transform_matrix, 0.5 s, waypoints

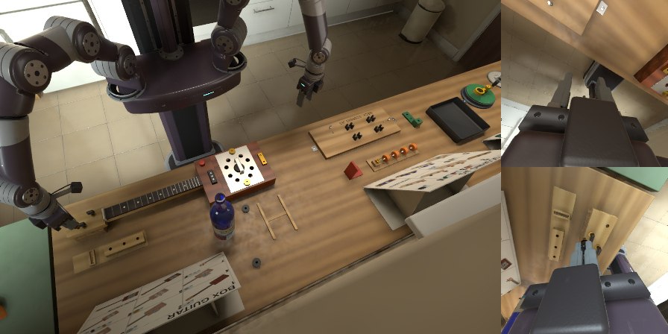R 408 -470 148, 1 0 -100, -88 -47 -1, 7. L 254 430 184, -1 0 -100, 34 -94 0, 46. Base. Camera 845 -111 948, -44 24 -86, 41 91 5
right matrix: 0.468 -0.883 0.012 0.408 -0.883 -0.468 0.002 -0.470 0.004 -0.012 -1.000 0.148; gripper: 0.007
left matrix: 0.939 0.343 -0.008 0.254 0.343 -0.939 -0.004 0.430 -0.009 0.001 -1.000 0.184; gripper: 0.046
base: 0.000 0.000 0.000

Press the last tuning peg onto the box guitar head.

right matrix: 0.002 -1.000 0.007 0.359 -1.000 -0.002 0.001 -0.506 -0.001 -0.007 -1.000 0.128; gripper: 0.000
left matrix: 0.937 0.351 -0.007 0.254 0.351 -0.937 -0.003 0.430 -0.008 0.000 -1.000 0.184
